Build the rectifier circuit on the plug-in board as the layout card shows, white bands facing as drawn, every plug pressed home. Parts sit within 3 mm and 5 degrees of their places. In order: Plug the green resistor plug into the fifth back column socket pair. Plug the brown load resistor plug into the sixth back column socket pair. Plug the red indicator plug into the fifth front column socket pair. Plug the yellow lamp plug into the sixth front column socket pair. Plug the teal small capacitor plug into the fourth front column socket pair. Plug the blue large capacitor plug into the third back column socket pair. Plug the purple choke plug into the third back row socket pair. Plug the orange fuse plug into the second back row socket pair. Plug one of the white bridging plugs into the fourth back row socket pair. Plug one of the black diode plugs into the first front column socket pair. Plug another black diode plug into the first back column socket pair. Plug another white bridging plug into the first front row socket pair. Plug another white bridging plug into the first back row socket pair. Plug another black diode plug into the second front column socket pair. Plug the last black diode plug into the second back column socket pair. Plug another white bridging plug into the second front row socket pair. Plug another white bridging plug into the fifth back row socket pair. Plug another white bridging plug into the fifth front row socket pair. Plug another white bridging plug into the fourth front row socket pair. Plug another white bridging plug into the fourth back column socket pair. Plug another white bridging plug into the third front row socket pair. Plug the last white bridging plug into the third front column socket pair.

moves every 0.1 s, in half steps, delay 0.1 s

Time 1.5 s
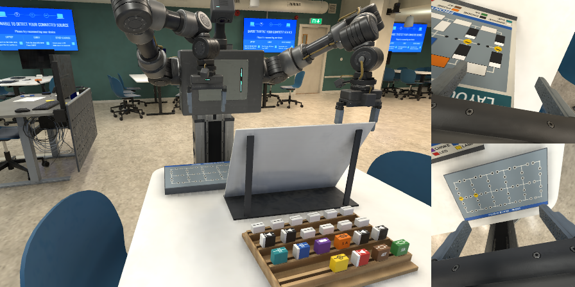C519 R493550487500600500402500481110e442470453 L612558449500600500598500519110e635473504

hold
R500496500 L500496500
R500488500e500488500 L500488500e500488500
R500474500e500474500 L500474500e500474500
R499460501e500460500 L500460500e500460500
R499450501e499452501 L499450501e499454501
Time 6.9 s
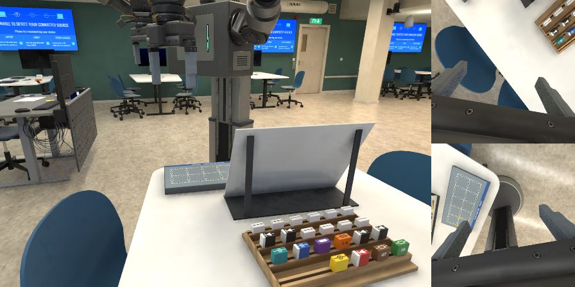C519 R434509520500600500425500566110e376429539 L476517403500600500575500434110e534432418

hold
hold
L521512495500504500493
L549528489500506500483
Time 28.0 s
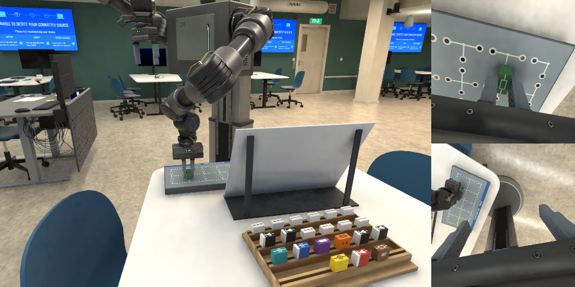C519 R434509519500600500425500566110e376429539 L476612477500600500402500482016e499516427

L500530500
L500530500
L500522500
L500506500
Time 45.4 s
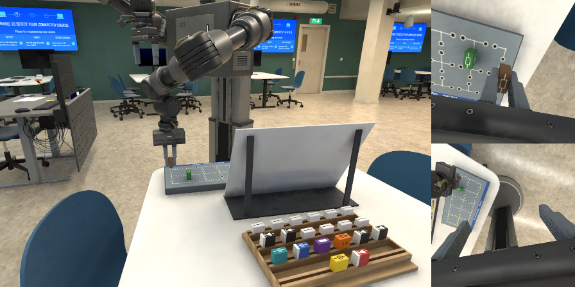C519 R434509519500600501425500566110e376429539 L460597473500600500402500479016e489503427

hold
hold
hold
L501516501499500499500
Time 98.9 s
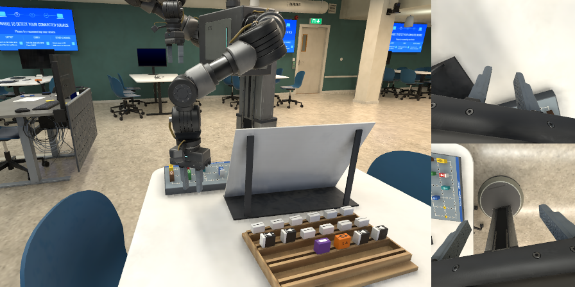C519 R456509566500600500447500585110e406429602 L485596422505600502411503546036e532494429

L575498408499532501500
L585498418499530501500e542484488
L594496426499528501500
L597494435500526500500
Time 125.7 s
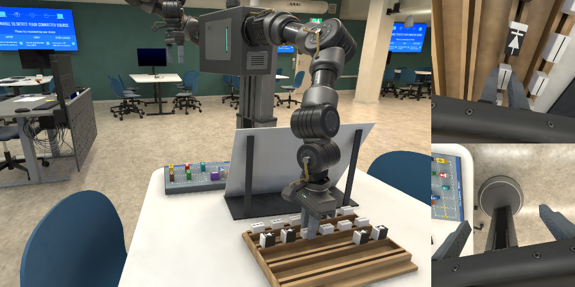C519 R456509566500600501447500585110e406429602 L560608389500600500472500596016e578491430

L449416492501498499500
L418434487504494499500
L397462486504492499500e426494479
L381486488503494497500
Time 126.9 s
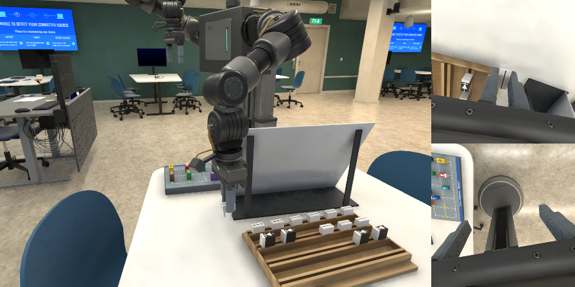C519 R456509566500600501447500585110e406429602 L506592394502600502467498594016e544490426

L434490597499506501500
L448492606499506501500
L458494610500506500500e487496502
L466496612500506500500e482498502
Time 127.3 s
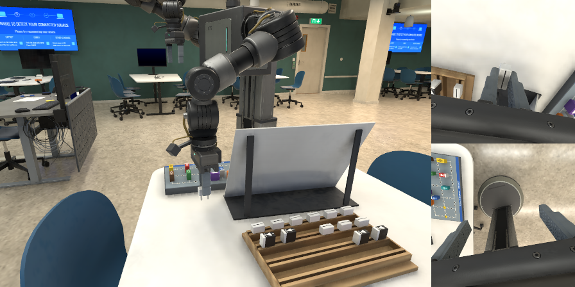C519 R456509566500600501447500585110e406429602 L492590412501600501471500596016e542489426

L474498614500508500500e480504503
L481502618500508500500e479512505
L486506618501506501500e472512506
L491510616501506501500
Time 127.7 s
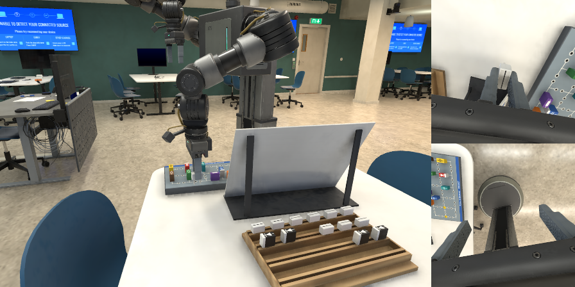C519 R456509566500600501447500585110e406429602 L487590435501600500476500597016e538490427

L493514616501506501500
L496518613
L499522605500504500500
L498526582500504500500
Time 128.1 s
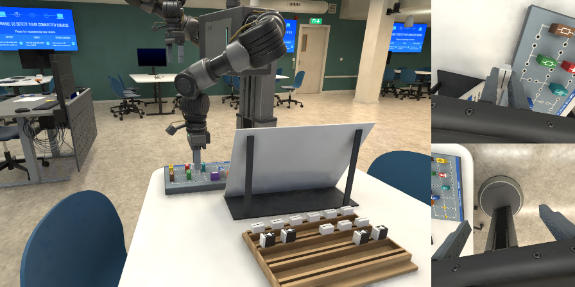C519 R456509566500600501447500585110e406429602 L485593458500600500479500598016e530494429

L501528557503504500500
L502518530
hold
hold
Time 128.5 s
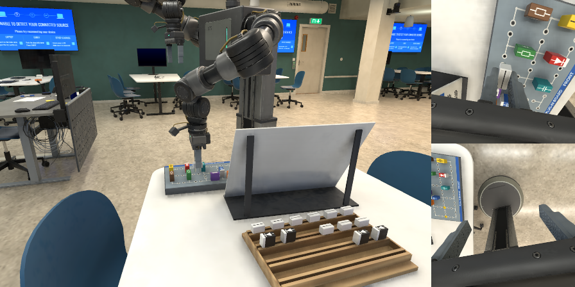C519 R456509566500600500447500585110e406429602 L485598471500600501481499598016e524500432

hold
hold
L499518499497500500500
L500538497
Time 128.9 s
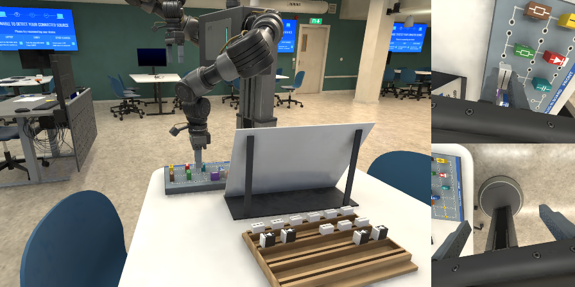C519 R456509566500600500447500585110e406429602 L485598471500600501481499598016e524500432

L501554499497500500500
L500556497
L499548499
L499536499
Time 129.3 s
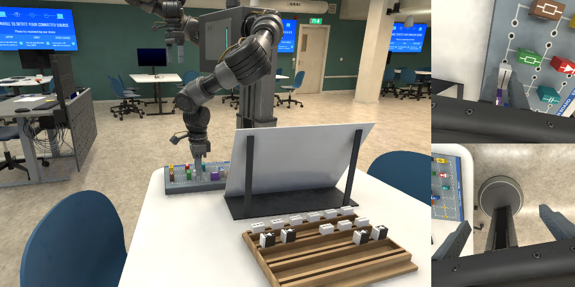C519 R456509566500600500447500585110e406429602 L485608470500600500481500598016e523507435

L499530499
L499522499
L499516499
L500518497
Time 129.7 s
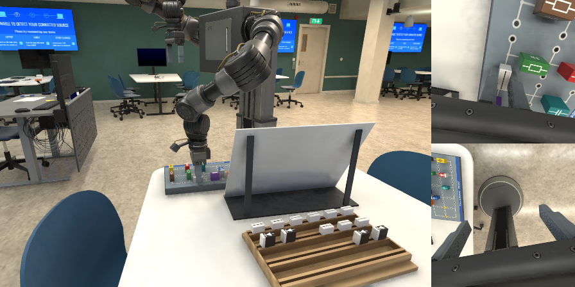C519 R456509566500600500447500585110e406429602 L485612471500600500481500598016e523509436

hold
L500516497
L500506497
L500496497
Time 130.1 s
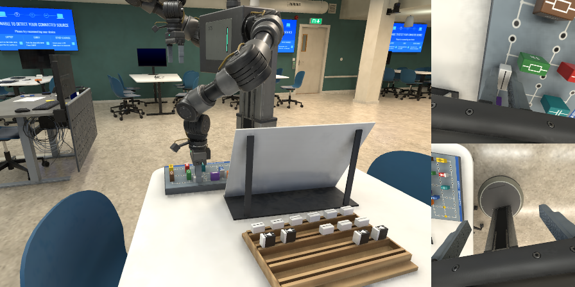C519 R456509567500600500447500585110e406429602 L485612471500600499481501598016e523509436

L500494497
hold
hold
hold
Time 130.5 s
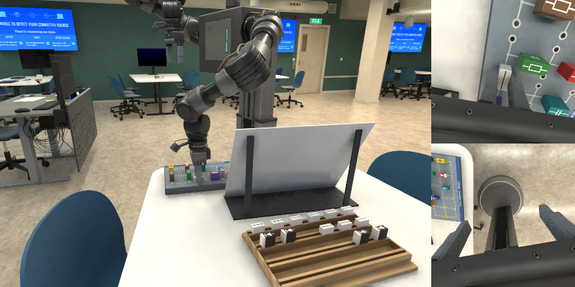C519 R456509566500600501447500585110e406429602 L485612471500600500481500598016e523509436

hold
L499494499500500500520
hold
hold
hold
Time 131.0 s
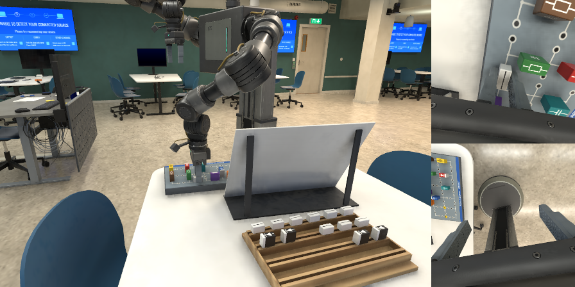C519 R456509566500600500447500585110e406429602 L485612470500600500481500598025e523509436

hold
hold
L500484497
L500456494e498468490
L502438472e511450480
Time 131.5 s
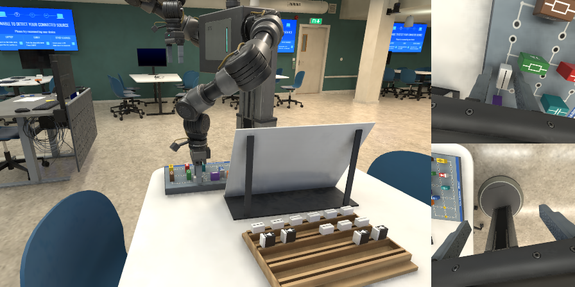C519 R456509566500600500447500585110e406429602 L485611470500600500481500598036e523508435

L505438438
L508450402501500499500
L509464384
L511480380501500499500
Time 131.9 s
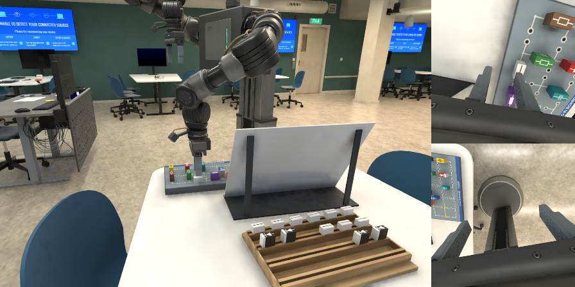C519 R456509566500600500447500585110e406429602 L486599459500600500481500598036e529498430

L511488380501498499500
L511492380
L515494381
L521496384499498499500
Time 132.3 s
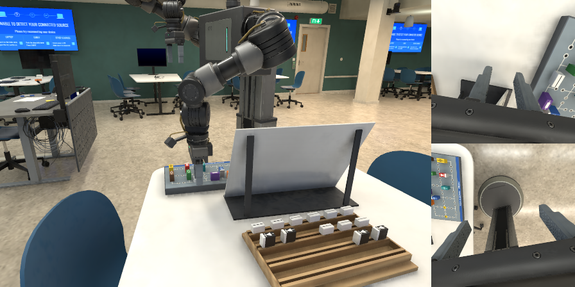C519 R456509566500600500447500585110e406429602 L488596435501600501480499598036e538493428

L526496381
L533498382499496501500e506488497
L543498386499496501500
L558498394499494501500
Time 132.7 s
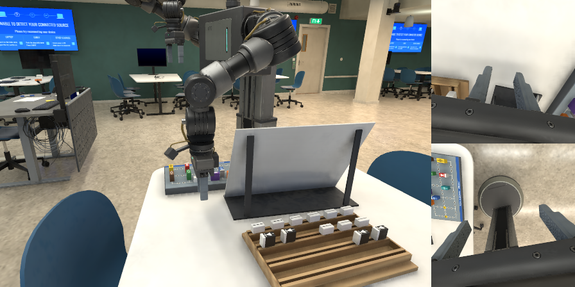C519 R456509566500600500447500585110e406429602 L493595411501600501479499598036e540491427

L575498405497494500500
L591500421496494501500
L601502436
L608506449497496500500
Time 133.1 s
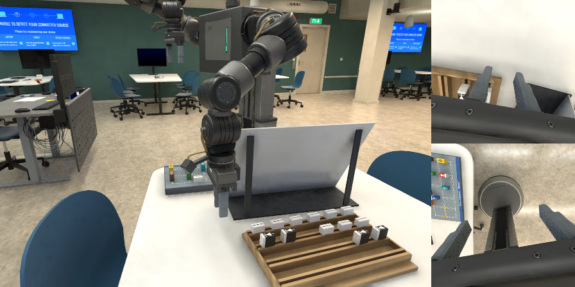C519 R456509566500600500447500585110e406429602 L506595392500600500475500597036e544491426

L607512462
L593518470500496500500
L570526479
L541524487
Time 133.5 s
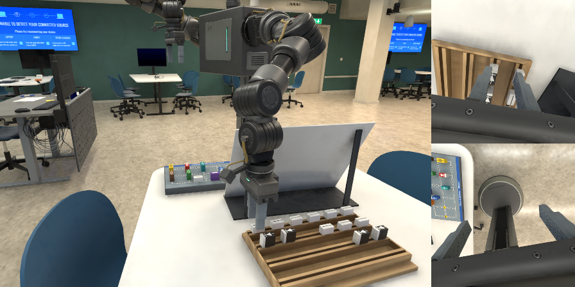C519 R456509566500600500447500585110e406429602 L527597383500600500473501596036e555492426

hold
L503504500
hold
hold
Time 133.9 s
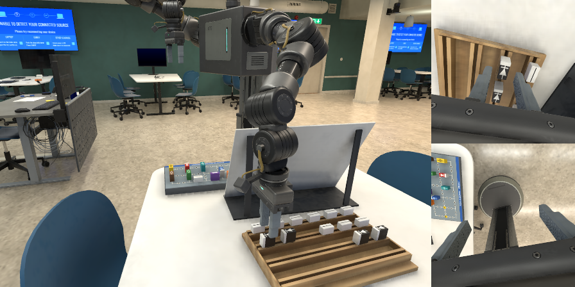C519 R456509566500600501447500585110e406429602 L533601381500600500473500596036e556494427

hold
hold
L500520500
L500542500
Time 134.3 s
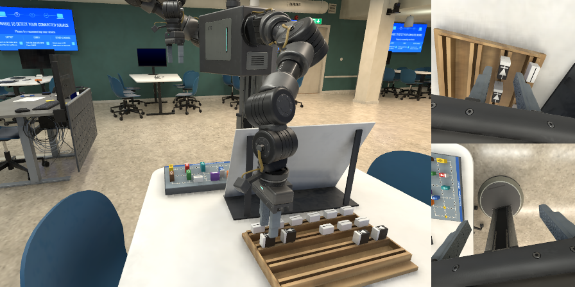C519 R456509566500600500447500585110e406429602 L533601382500600500473500596036e556494427

L500552503
L500544500
L500526500
hold
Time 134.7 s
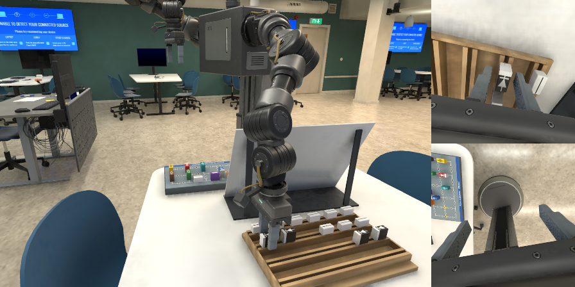C519 R456509566500600500447500585110e406429602 L533610382500600500473500596036e552501428

hold
L501498501500500500464
hold
hold
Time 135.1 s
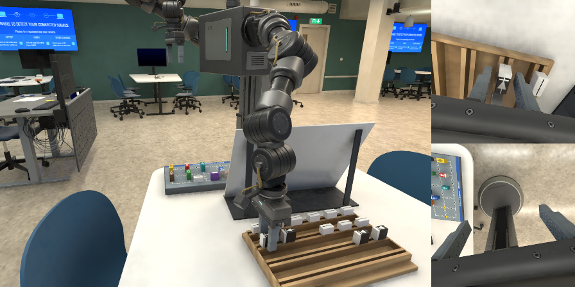C519 R456509566500600500447500585110e406429602 L533611382500600500473500596036e551502429

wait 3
L500500500
hold
hold
L499474499500498500500
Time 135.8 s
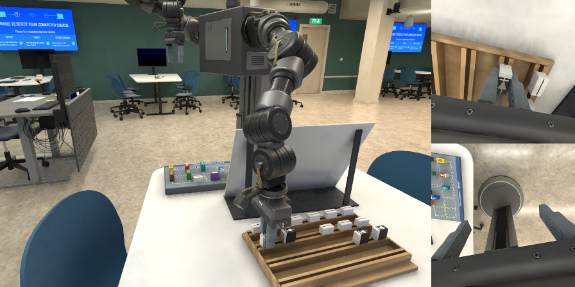C519 R456509566500600500447500585110e406429602 L533611382500600500473500596016e551502429

L494448497500494500500
L467428488499482501500
L443426478500472500500
L425420472500466500500
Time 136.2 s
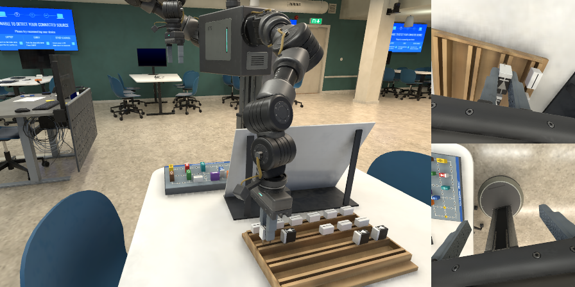C519 R456509566500600501447500585110e406429602 L531603381500600499468501595016e554496427

L426420470501464499500
L429422473500464500500
L433430477500468500500
L446442481500474500500
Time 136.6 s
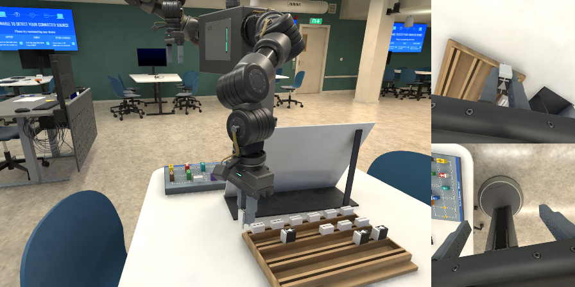C519 R455509566500600501447500585110e406429602 L516587375500600500446500584016e540491427

L457458487501482499500
L474476492499490499500
L487492496499496499500e485498504
Le504496499
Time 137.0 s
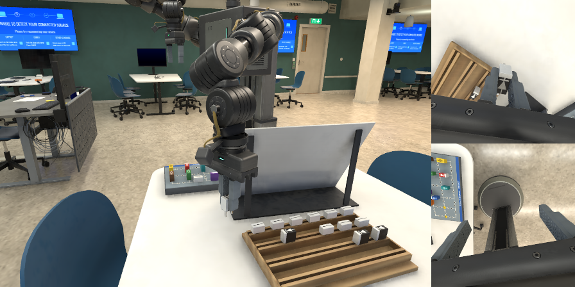C519 R456509566500600500447500585110e406429602 L507578372500600500435500576016e525491430

hold
hold
B499500504
L499498501 B497500517
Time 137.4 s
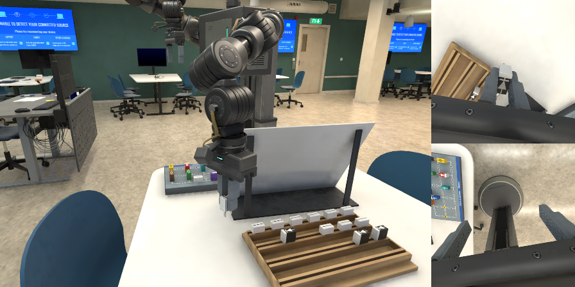C519 R456509566500600500447500585110e406429602 L508578372500600500434500575016e525490430

L501498501 B493500536
L508498500 B490500555
R508498497 B488499567
R508498497 L510500498 B487499572
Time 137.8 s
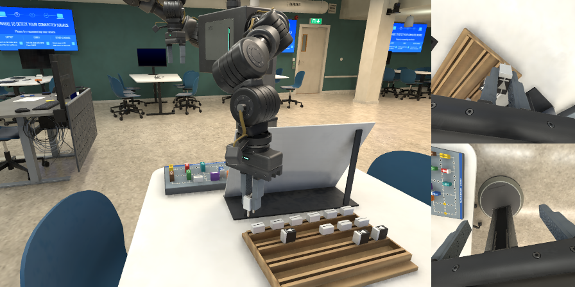C519 R458510562501600500441500581110e407429593 L525578372501600500429501570016e540490431

B487499568
B489499559
B493500542
L494498500 B496500521
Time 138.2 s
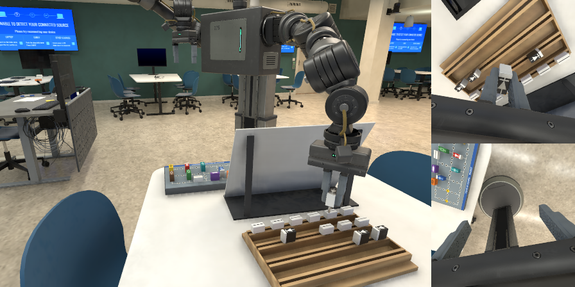C519 R470509550500600501426500568110e412429570 L573578378500600500416500555016e577490439

L493500499
R494500500 L492500500
R494500503
hold
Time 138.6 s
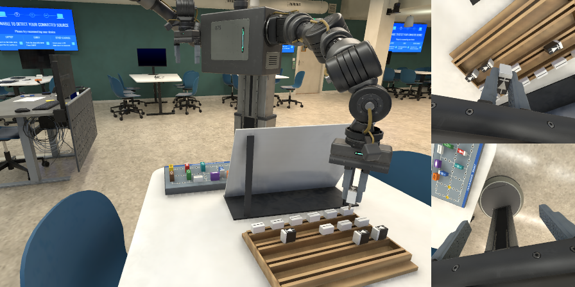C519 R471509549500600501425500566110e413429569 L578578379500600500415500553016e578490440

hold
hold
hold
L499500499
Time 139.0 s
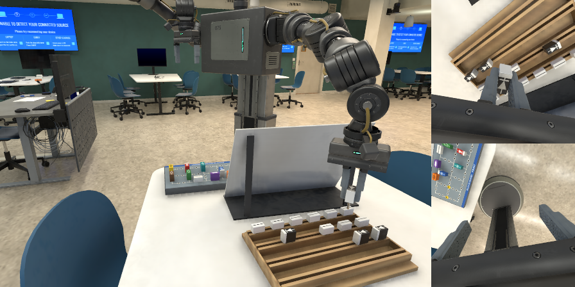C519 R471509550500600501425500566110e413429569 L577578379500600500415500553016e578490440

hold
hold
L492492523500496500500e558474500
L482482544501492501500e596456501
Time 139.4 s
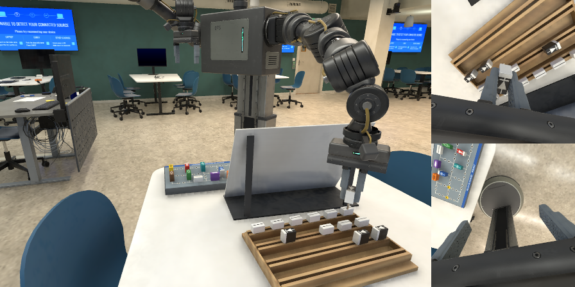C519 R470509550500600501425500566110e413429570 L577578379501600500415501553016e580489440

L471454558500492503500e613446507
L460430570503492503500e589444514
L452410570501492501500e571432510
L449404567503490503500e541426512
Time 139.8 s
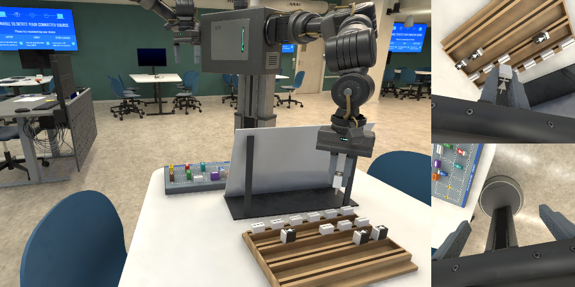C519 R471509550500600501425500566110e413429570 L570568391499600500412499548016e600477442

L452404564503492503500e526424511
L451404562504492501500e517426511
L450408563503494500500e504430510
L446408565503494500500e499434510
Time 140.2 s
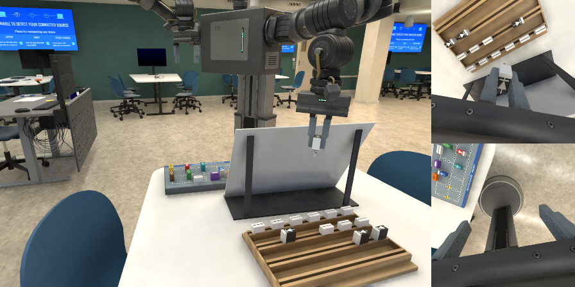C519 R470509550500600501425500566110e413429570 L562552402498600500410498544016e604466443

L443416570503492500500e495434511
L439424577503492500500e486434512
L439446589501490499500e480444509
L442470600503490497500e477464503
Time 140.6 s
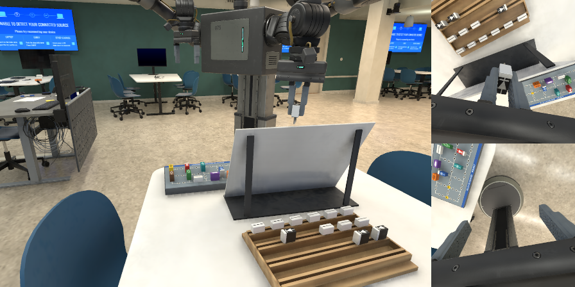C519 R471509550500600501425500566110e413429569 L551535415497600500408497539016e603453446

L451504605503488497500e477486498
L456530605501486499500
L466554604500484497500
L475566601500484497500
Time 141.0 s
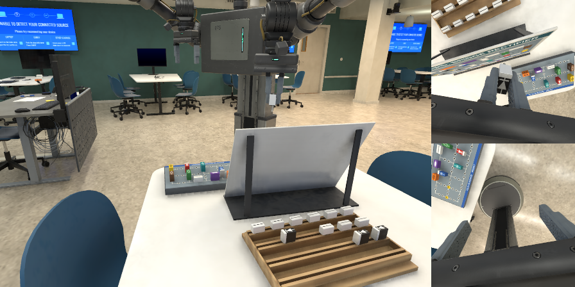C519 R471509550500600501425500566110e413429569 L540534435499600500405499532016e599449446

L480576598501484499500
L486578595501484499500
L490584594501484499500
L492584592501484499500
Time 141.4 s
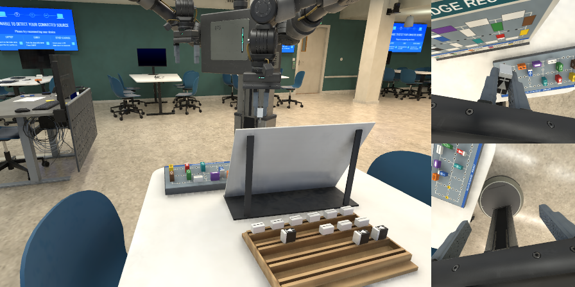C519 R471509550500600501425500566110e413429569 L536548454501600499402501521016e590455442

L493586591501484501500
L494586589500484500500
L497586589500482500500
L500586589500482500500
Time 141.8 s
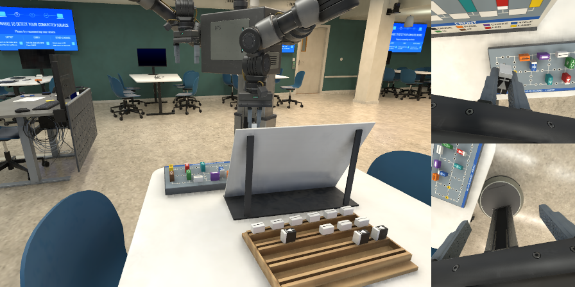C519 R471509550500600501425500566110e413429569 L535565472501600500401501510016e575466439

L500584586501482501500
L501584588501480501500
L503582583500480503500e417594528
L501578579499480501500e420594534
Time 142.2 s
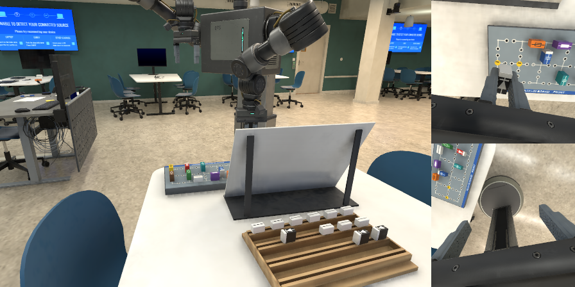C519 R470509550500600501425500566110e413429569 L535582490501600500400501497016e558485441

L501566565500482500500e443582533
L502552549500482500500e469574529
L503530528500488503500
L502514513
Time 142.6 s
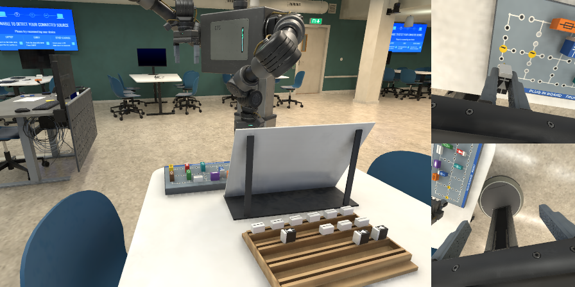C519 R470509550500600501425500566110e413429569 L535596503501600500401501484016e546502447

hold
hold
hold
L501518499
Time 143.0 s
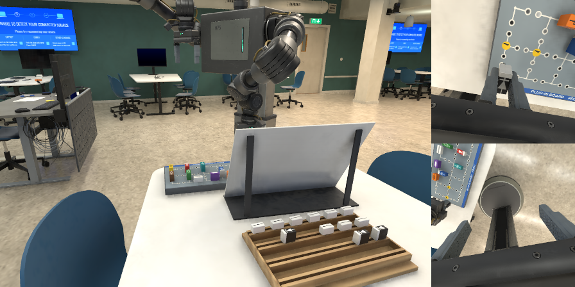C519 R471509550500600501425500566110e413429569 L535598505499600500402499481016e546505448

L503538500500500497500
L504554499
L500556500
L500550500
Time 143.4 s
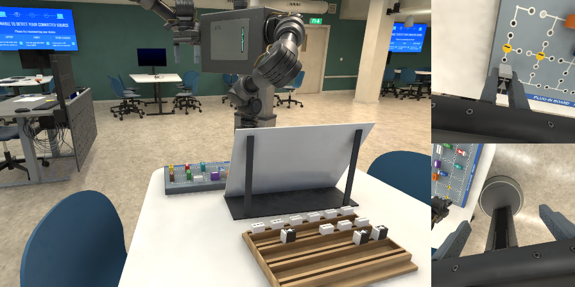C519 R471509550500600501425500566110e413429569 L536604505501600500402501481016e548509449

L500538500
L500526500
L500520500e523524505
L500518500e523524505
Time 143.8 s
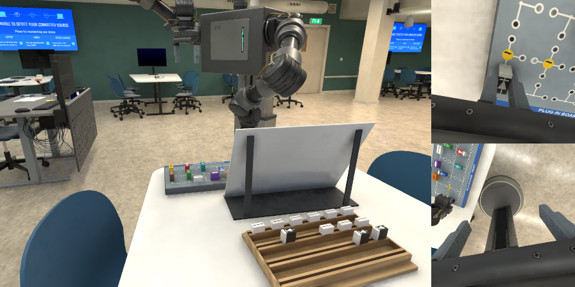C519 R470509550500600501425500566110e413429569 L536612505501600500402501482016e553515450

L500522500e524526507
Le516522507
hold
L500504500
